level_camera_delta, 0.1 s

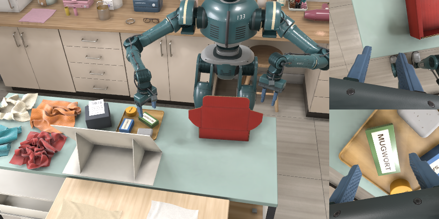R -159 1189 1348, 0 100 1, -70 0 -72, 77. L 416 1137 1313, -11 98 -17, -83 0 56, 41. Base. Camera 1273, -4 66 75, 100 6 0

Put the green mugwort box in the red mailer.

R500516500500501500500 L500500500 B500500500
